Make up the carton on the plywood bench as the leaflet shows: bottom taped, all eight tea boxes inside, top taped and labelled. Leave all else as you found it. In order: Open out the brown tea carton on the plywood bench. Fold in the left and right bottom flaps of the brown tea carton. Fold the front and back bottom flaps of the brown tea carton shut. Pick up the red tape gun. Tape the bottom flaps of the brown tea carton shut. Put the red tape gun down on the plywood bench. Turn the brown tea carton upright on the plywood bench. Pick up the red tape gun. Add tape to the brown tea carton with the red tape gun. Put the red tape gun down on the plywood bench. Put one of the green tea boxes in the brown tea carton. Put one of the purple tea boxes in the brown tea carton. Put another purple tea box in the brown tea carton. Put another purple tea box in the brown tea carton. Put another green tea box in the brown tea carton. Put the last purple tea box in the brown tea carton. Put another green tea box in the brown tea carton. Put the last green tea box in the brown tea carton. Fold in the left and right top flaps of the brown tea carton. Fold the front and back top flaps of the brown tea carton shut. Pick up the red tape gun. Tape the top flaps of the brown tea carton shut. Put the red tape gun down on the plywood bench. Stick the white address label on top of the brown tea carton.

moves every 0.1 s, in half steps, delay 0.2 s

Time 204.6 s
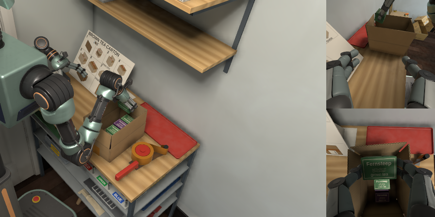C542 R495743514529587539580500440067t500455646i512539647m488539647e454744439 L430740547578550463457500410099t500559646i512442647m488442647e348744507

R451564434478500518500
R445554428477500516500
R441548424477500516500
R455544440482500513500
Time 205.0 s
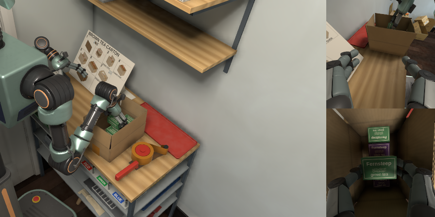C542 R485759501518595524580500440067t500455646i512539647m488539647e445745428 L430740547578550463457500410099t500559646i512442647m488442647e348744507

R477542469491500508500
R492542491
R499542498
R500534500
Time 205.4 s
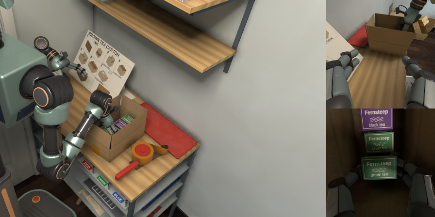C542 R477767491511598514580500440067t500455646i512539647m488539647e437744419 L430740547578550463457500410099t500559646i512442647m488442647e348744507

R499522498t500510499i500492499
R499510498t500505500i500496500m500496500
Rt500499500i500501500m500501500
Rt500498500i500502500m500502500
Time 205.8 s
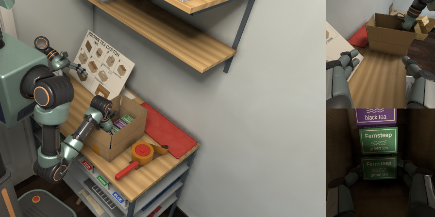C542 R477775491510599514580500440067t500455646i512539647m488539647e435743416 L430740547578550463457500410099t500559646i512442647m488442647e348744507

Rt500497500i500503500m500503500
Rt500496500i500504500m500504500
R497498499t500491500i500511500m500512500
Rt500494500
